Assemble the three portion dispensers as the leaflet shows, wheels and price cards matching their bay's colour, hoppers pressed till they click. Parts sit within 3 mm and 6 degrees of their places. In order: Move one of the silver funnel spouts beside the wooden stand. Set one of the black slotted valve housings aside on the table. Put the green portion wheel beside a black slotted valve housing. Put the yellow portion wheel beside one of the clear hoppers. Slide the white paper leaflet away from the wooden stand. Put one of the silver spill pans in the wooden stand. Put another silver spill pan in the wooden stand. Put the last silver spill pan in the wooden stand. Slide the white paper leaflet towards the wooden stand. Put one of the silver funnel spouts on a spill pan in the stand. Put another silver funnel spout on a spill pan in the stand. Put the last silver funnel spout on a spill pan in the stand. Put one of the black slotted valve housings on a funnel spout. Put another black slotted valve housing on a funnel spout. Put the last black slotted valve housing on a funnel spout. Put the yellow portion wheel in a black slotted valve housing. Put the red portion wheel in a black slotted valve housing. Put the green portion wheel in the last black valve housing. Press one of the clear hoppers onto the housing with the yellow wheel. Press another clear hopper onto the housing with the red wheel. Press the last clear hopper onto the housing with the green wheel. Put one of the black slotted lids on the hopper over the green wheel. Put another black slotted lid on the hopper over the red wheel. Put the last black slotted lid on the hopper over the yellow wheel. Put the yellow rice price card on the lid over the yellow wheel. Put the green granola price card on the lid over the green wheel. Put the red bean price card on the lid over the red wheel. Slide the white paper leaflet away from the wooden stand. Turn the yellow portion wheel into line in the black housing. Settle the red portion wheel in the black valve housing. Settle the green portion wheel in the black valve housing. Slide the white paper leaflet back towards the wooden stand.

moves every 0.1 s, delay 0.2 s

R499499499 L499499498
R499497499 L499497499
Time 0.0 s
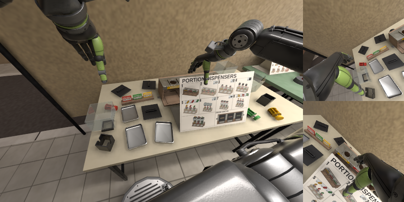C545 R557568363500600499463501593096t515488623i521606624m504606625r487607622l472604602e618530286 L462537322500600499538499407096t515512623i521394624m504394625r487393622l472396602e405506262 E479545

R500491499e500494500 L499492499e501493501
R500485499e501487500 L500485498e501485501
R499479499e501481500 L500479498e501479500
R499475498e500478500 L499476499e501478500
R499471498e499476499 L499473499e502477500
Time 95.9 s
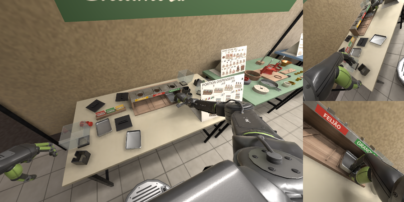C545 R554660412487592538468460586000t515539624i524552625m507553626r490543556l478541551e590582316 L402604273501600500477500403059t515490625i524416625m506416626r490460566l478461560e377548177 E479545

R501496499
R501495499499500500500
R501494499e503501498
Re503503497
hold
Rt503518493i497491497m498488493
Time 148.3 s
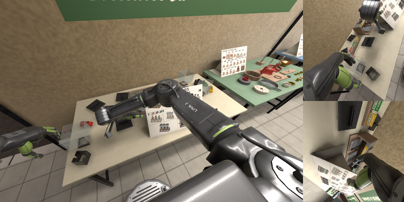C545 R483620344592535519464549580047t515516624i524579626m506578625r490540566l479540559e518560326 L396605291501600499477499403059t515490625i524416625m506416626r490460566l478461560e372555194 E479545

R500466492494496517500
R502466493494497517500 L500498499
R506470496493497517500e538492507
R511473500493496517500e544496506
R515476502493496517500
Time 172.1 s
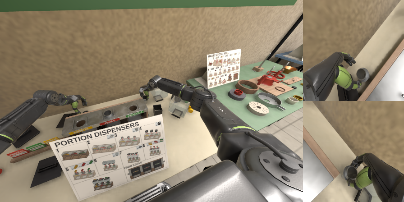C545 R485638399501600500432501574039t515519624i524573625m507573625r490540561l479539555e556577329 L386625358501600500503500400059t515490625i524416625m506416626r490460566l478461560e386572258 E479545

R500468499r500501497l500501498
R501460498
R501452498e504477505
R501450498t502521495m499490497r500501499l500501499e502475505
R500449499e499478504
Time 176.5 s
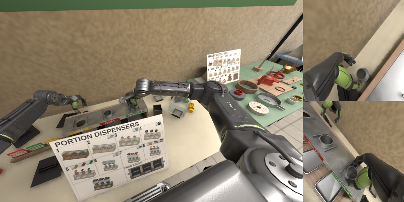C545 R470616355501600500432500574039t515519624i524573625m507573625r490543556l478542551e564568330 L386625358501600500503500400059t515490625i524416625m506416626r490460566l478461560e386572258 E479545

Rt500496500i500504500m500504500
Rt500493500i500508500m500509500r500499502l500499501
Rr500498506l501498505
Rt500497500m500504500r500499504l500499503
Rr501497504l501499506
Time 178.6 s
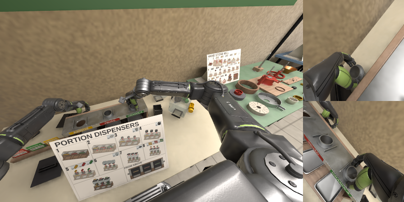C545 R470616355501600500432500574055t515511624i524582626m507582626r490540566l478539559e564568330 L386637358501600500503500400046t515484625i524423625m506423626r490460566l478461560e388576259 E479545

Lt500499499i499500500m500501499
Lt500491499i499503500m500504499r500500499l501500499
Lt501483497i499506499m500507498r500500497l501500497
Lt501479496i499509498m500510497
Li499509498r500500497l501500497
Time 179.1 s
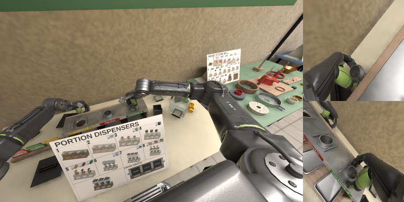C545 R470616355501600500432500574055t515511624i524582626m507582626r490540566l478539559e564568330 L386637358501600500503500400041t515483624i523426625m506427626r490460565l479461559e388576259 E479545

L501499499t501479496i499511498m499512497r500500497l501500497
R501494499 L501494499m499511497
R501485499 L501486499r500500497l500500498
R505476501500498500500 L501473499501499500500t501479495r500499497l500500498
R513471504500494500500e513483500 L501462499501498500500
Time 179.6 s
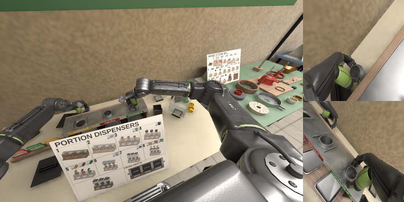C545 R470615355501600500432500574055t515511624i524582626m507582626r490540566l478539559e564568330 L386636358501600500503500400039t515482624i524427625m506428626r490460561l479461555e388576259 E479545

R522475507500488500500t500493500i500507500m499508500e522484497 L500453499500496500500
R530485511500484500500 L501448499500494500500r500499498l500499499
R534494513500482500500i500506500 L502446499500494500500
R535497513499481500500 L501447499499494500500
R534496513499481500500 L501447498499493500500r499499499l500499499e499472504
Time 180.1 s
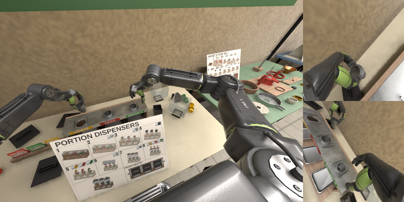C545 R481604360501600501419501559068t515506625i524588626m506589626r490540566l478539559e573561329 L386613358501600501511501401039t515481624i524427625m506428626r490459557l479460552e384568257 E479545

R533496513500481501500 L503446496500493500500
R533496512500481501500 L508460484500493500500
R533496512500481500500 L516482468500492500500
R531499511500481499500e505500497 L520501458500492500500
R527503509500481500500e501501499 L522512455499493500500
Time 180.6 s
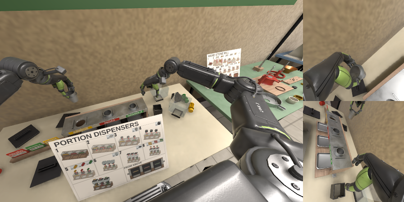C545 R501602368500600500403500523070t515504624i524589626m506590625r490540566l478539559e587561323 L390588351500600500525500403039t515481624i524427625m506428626r490458556l478459551e379554253 E479545

R520512507500481500500e496506501 L522517456499494499500
R512523504500481499500e490509504 L521517459499495499500
R505533501500482499500 L516518467499496499500
R502541499500486500500 L510519480499497500500
R500542499500491500500 L505517490
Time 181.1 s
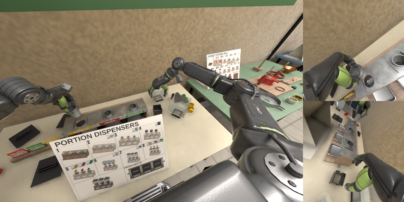C545 R510610372500600499400500491070t515504624i524589626m506590625r490540566l478539559e586564323 L400595331500600500535500407039t515481624i524427625m506428626r490458556l478459551e373557240 E479545

R500534500 L502512496
R500523499501499500500 L501506498
R500513499
R500505499
R500501499
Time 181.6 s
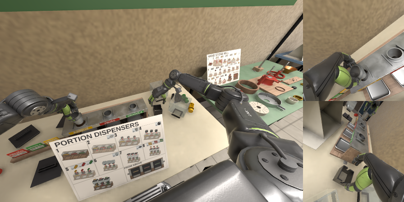C545 R510628371500600499402500480070t515504624i524589626m506590625r490540566l478539559e581572324 L402602327500600499537499407039t515481624i524427625m506428626r490458556l478459551e373560237 E479545

hold
hold
hold
hold
L500506499501500499500
L499513498
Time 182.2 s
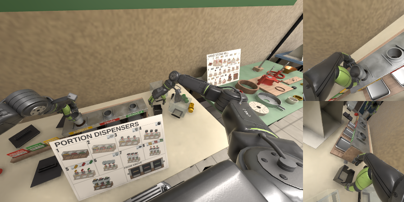C545 R510629372500600499402500480070t515504624i524589626m506590625r490540566l478539559e581573324 L402602327500600499537499407039t515481624i524427625m506428626r490458556l478459551e373560237 E479545

L499518498501500499500
L500519499
L501519499
L501515499
L501511499
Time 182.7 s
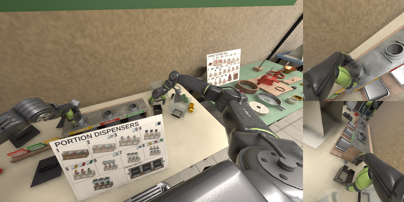C545 R510629372500600499402500480070t515504624i524589626m506590625r490540566l478539559e581573324 L402612327502600500537500407039t515481624i524427625m506428626r490458556l478459551e373565235 E479545

L501506499
L501502499
L500500499
hold
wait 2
Lt500489498i500505499m500505498
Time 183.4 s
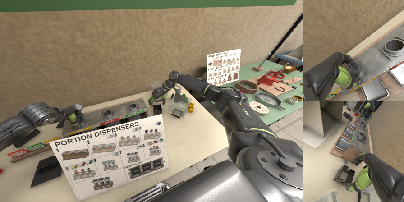C545 R510629372500600499402500480070t515504624i524589626m506590625r490540566l478539559e581573324 L402616327502600501537500407040t515482624i524427625m506427625r490458556l478459551e373566235 E479545

Lt500499500i500500501m500501500
Lt500502500i500498500m500498500
Lt500504500i500496500m500496500
Lt500507500i500492499m500490500r500501502l500501502
Lm500490500l501502503
Lt500503500i500496500m500491500r500501506l501501505
Lm500498500r500501504
Lt500499500m500502500l500500502
Lr500500502l500500502
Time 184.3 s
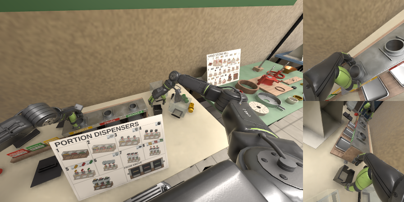C545 R510629372500600499402500480070t515504624i524589626m506590625r490540566l478539559e581573324 L402616327502600500537500407057t515489624i524418625m506416625r490459559l479461554e373566235 E479545

Lr500500502
Lr500500502
Lr500500502l500500502
R501504499 Lr500500502
R501513499 Lr500500502
R501520499500501500500
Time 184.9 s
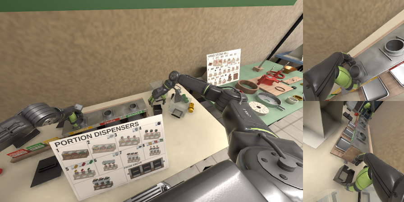C545 R510630372500600499402500480070t515504624i524589626m506590625r490540566l478539559e581574324 L402616327502600500537500407055t515489624i524418625m506418625r490460565l478461559e373566235 E479545

R500523499
R500520499t500505500i500496500m500495500 Ll501500500
R500513499e496502501
R500506499i500496500m500495500e498498501
Rt500504500i500496500m500495500e498500501
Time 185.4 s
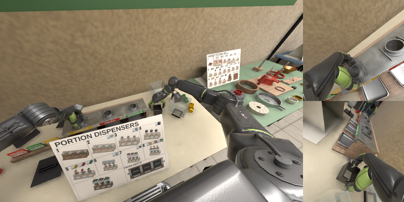C545 R510640372500600499402500481068t515505624i524589626m506589626r490540566l478539559e579578323 L402616327502600500537500407055t515489624i524418625m506418625r490460566l478461559e373566235 E479545

Rt500504500i500496500m500495500
Rt500504500i500496500m500495500
Rt500499500i500495500m501500500
hold
Rt500504500i500499500m500497500
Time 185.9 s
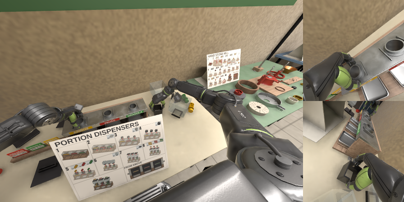C545 R510642372500600499402500481056t515511625i524582626m506582626r490540566l478539559e579577323 L402616327502600500537500407055t515489624i524418625m506418625r490460566l479461559e373566235 E479545

Rt501515499i499496500m500493499r500501498l500500498
Rt502524497i499492499m499489498r500500497
Rt502524496i499489498m500489497r500500497l501500497
Rt501524496i499487498m500486497r500500497
R500494499r500500497l501501498 L501494499
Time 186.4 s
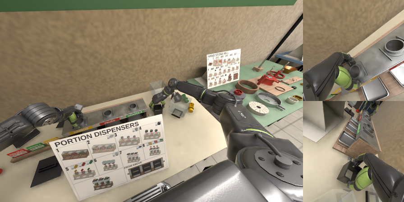C545 R510642372500600499402500481052t515513625i523580626m506580626r490540564l478539558e579577323 L402616327502600501537500407055t515489624i524418625m506418625r490460566l479461559e373566235 E479545

R500485499r500500497l501501498 L501485499
R501473499501503500500r500500497l500501498 L496476494500498500500
R501461499501507500500 L489472483500495500500
R499452498500511500500r500501497l500500498 L481476471500492500500t500507500i500492500m501492500e492486475
R498448498499515500500 L473488461500490500500e491489462
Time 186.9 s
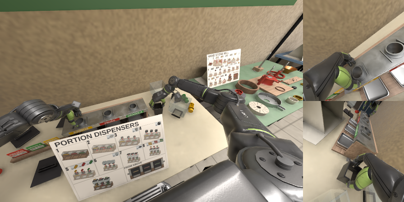C545 R510636372500600500402500482051t515514625i524579625m507579626r490540560l479540554e581575323 L401610326501600500538500408055t515489624i524418625m506418625r490460566l479461559e373564234 E479545

R495448497500518500500l500501498 L469496456500488500500i500494500e493492457
R489450494500519500500 L468499454499487500500m500498500e495491454
R482453491500518500500r499501499l500501499 L468498454499487500500
R475456489500518500500 L468498454500487500500
R469463487499519500500 L469498454500487500500
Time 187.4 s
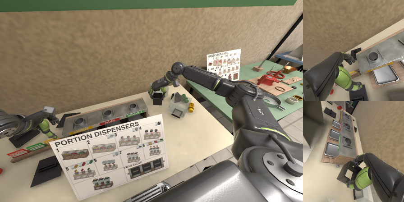C545 R508609371501600500401501511051t515514625i524579625m507579626r490541557l478541552e589564322 L387604306501600501556500417069t515495624i524411626m507410625r490460566l479461559e369558214 E479545

R464472484499519501500r500502499e483485510 L469498454499487500500
R461482483500518501500e479488511 L469498455499487500500
R457492481500518500500e472490513 L469498455499487500500
R454500480500519500500 L470498454499487500500
R452502480500519501500 L469496454500487501500
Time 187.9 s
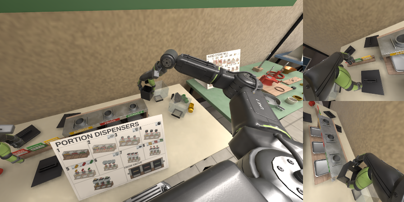C545 R490592364500600500410500544051t515514625i524579625m507579626r490543556l478542551e582556327 L369604281501600501575500434070t515495624i524411626m507410625r490460566l479461559e373553188 E479545

R452504480500518501500 L469497455500487500500
R452506479500519500500 L469498455499487500500
R452505480500519500500 L470497455499487500500
R452505480500519500500 L470497454500487500500
R453505480500518501500e440496496 L469497454500487501500
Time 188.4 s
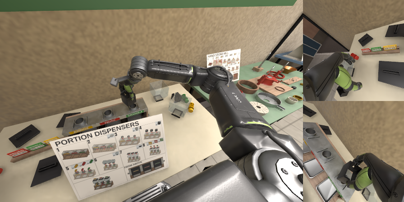C545 R464593353500600500431501573051t515514625i524579625m507579626r490543556l478542551e558554333 L352602256501600500589499454070t515495624i524411626m507410625r490460566l479461559e383546168 E479545

R455505481500517501500 L470497455500487501500e516495483
R464507485501514500500 L471497455500487500500e514497486
R477513490501509500500 L470496455500487500500e513498487
R490514495500505501500 L474506459499486500500e507500493
R498510498 L481521469499485501500
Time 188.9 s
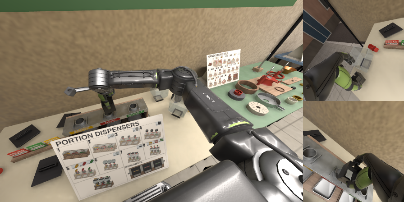C545 R439598343500600500458500591051t515514625i524579625m507579626r490543556l478542551e527553331 L335602232501600501598499478070t515495624i524411626m507410625r490460566l479461559e394543157 E479545

R501506500 L488536481500487501500
L495545492500491501500
L500544498499495500500
L502534500
L502522500
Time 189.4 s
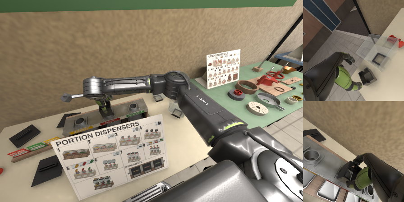C545 R436603342500600500462500593051t515514625i524579625m507579626r490543556l478542551e523556329 L325617217501600501600499502070t515495624i524411626m507410625r490460566l479461559e393544158 E479545

L502513500500500501500
L501506500
hold
hold
hold
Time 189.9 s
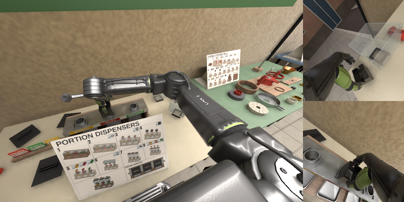C545 R436603342500600500462500592051t515514625i524579625m507579626r490543556l478542551e523556329 L325629217501600500600499503070t515495624i524411626m507410625r490460566l479461559e389545161 E479545

hold
hold
R502499500 L502498500
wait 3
R501500500
R501502500501501499500
R501504500
